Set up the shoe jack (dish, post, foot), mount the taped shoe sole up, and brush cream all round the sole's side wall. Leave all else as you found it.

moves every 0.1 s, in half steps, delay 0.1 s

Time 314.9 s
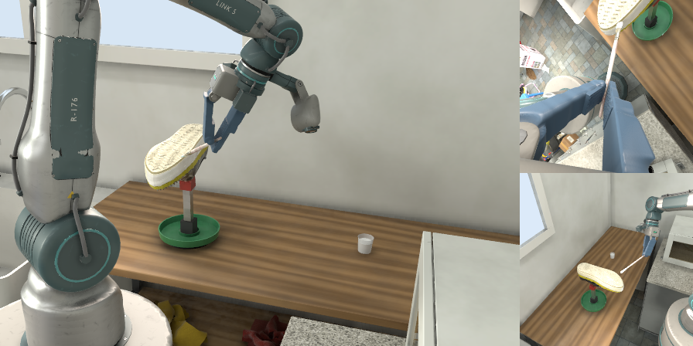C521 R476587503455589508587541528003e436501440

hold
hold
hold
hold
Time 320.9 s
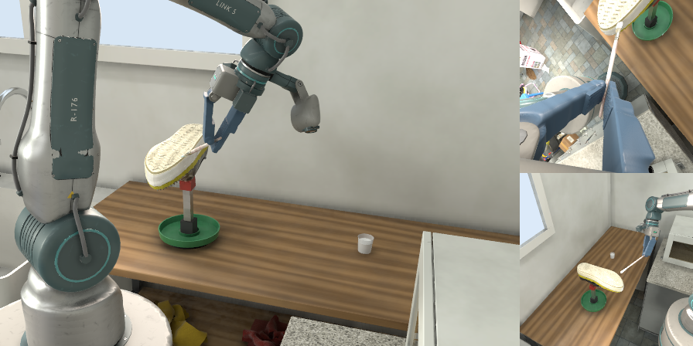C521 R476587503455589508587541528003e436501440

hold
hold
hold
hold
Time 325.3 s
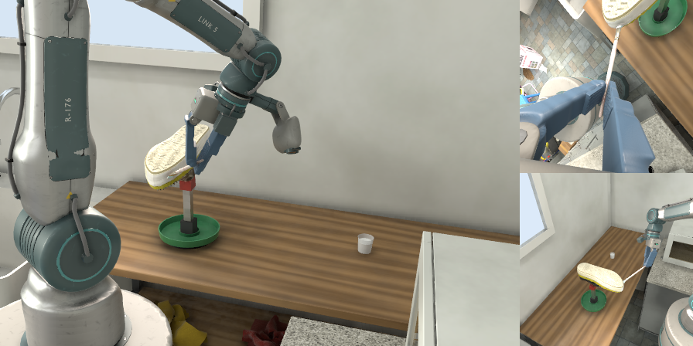C521 R466598500457590508588540527003e432500437

R467508489
R471504493
R481492497
R489482498
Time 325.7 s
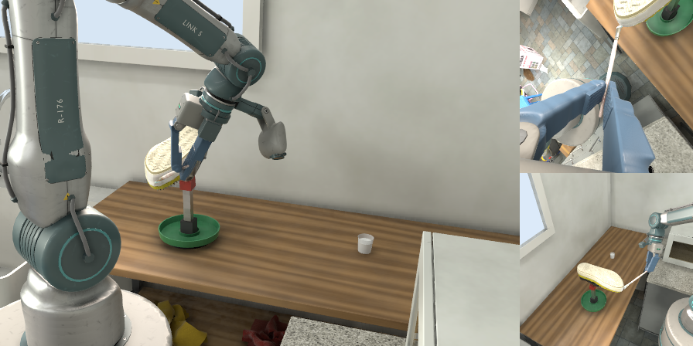C521 R460600498457590508588540527003e428500434

R499478497
R506480499
R516486501
R528488504
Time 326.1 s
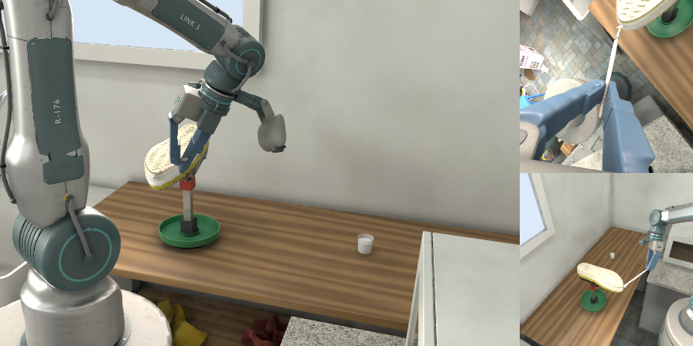C521 R460596498457590508588540527003e426500432

R534488510
R535486515
R532484520
R532484525
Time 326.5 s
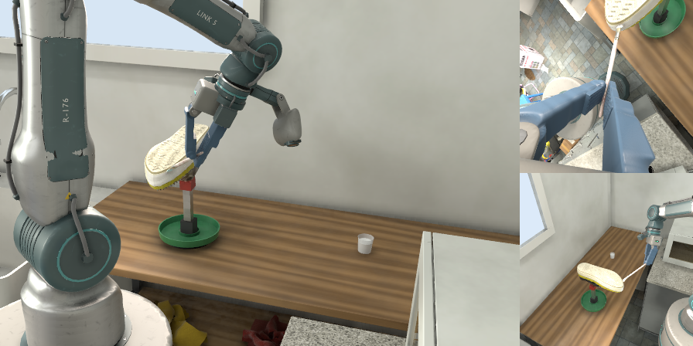C521 R468593501456590508587540527003e431500436

R530484528
R526484530
R521484534
R518486535
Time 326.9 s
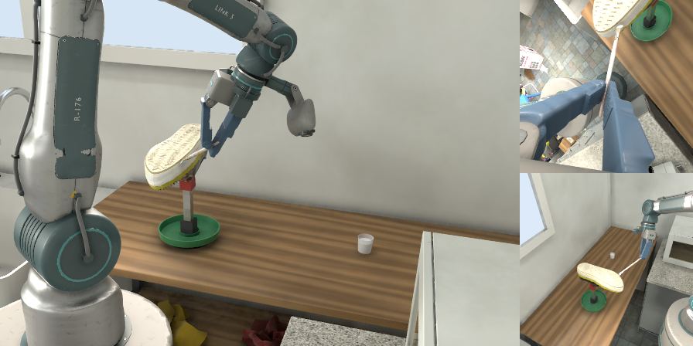C521 R475590508456590507588540527003e437501442

R515488536
R511492531
R506502520
R502510508
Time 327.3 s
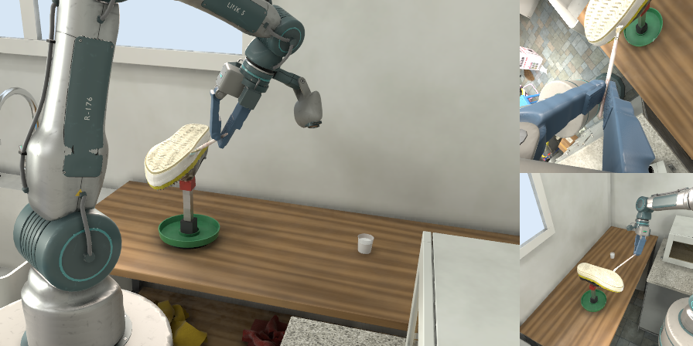C521 R478588515456590507588540527003e441502447

R497514498
R493512489
R486510474
R481508462
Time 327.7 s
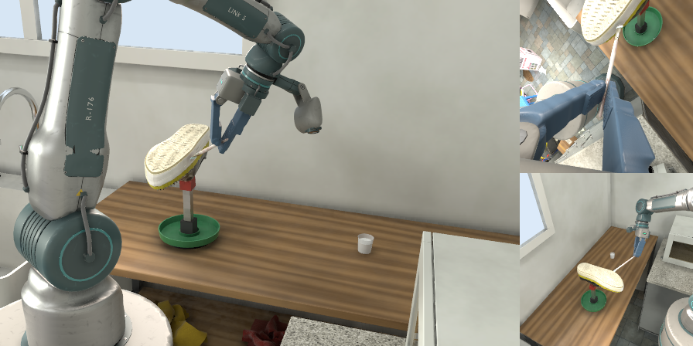C521 R477592513456590508588540527003e441502446

R476508459
R475510461
R475514465
R478514467
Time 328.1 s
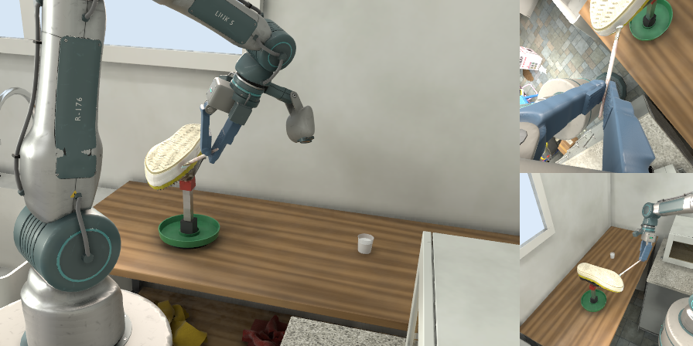C521 R473594506457590508588540527003e437501442

R490514470
R506508475
R511492486
R509472496
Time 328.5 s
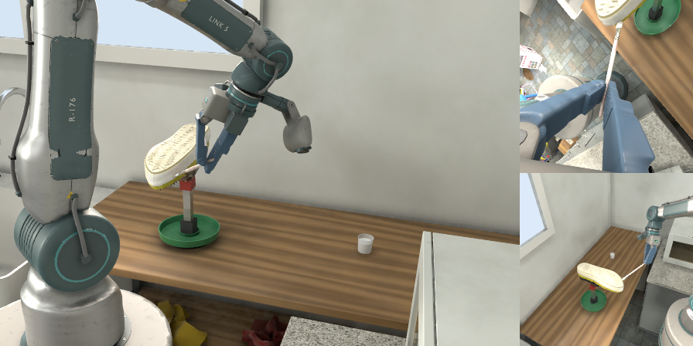C521 R473596500456590508587540527003e435500439

R505460503
R504456505
R502466504
R501476503
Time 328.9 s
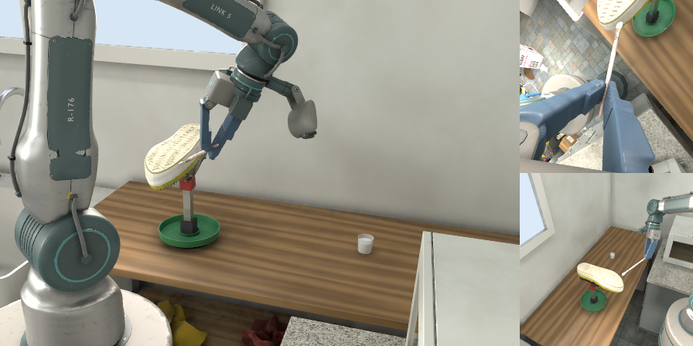C521 R475589501457590508588540527003e434500439

hold
R498494499
hold
hold
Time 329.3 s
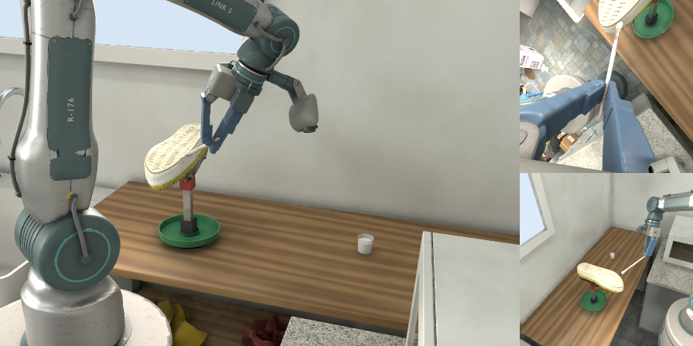C521 R475587502456590508588540527003e434500439

hold
hold
hold
hold
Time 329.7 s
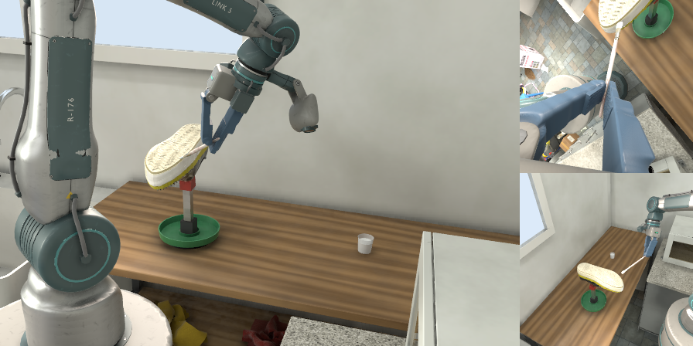C521 R475587502456590508588540527003e434500439

hold
hold
hold
hold
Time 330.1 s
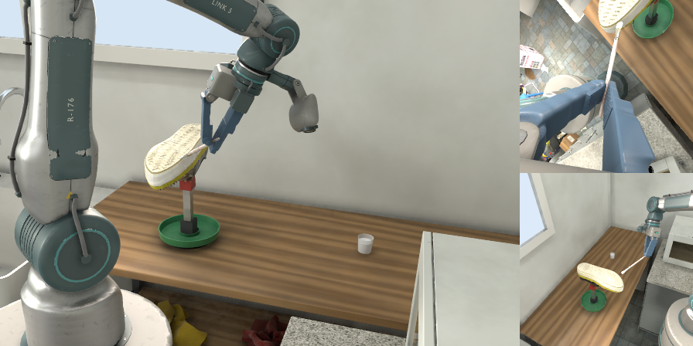C521 R475587502456590508588540527003e434500439

hold
hold
hold
hold
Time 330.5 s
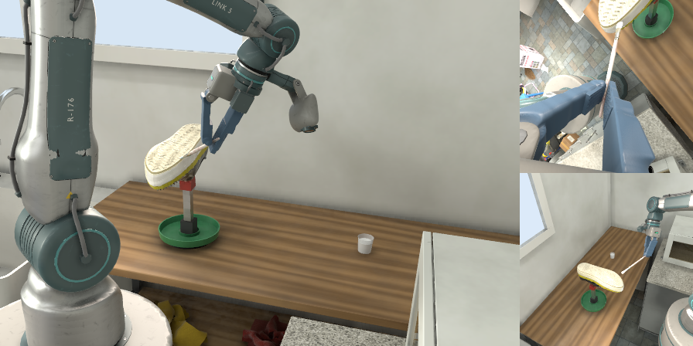C521 R475587502456590508588540527003e434500439

hold
hold
hold
hold
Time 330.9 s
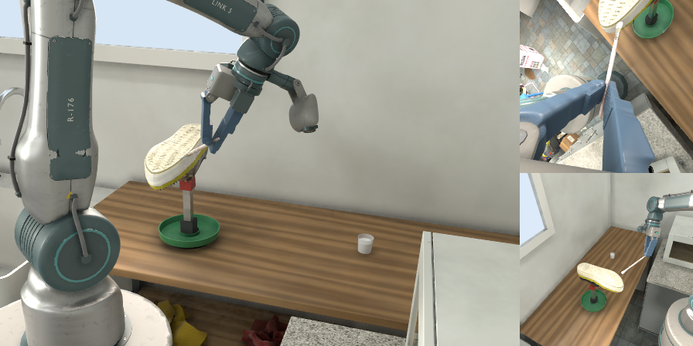C521 R475587502456590508588540527003e434500439

hold
hold
hold
hold
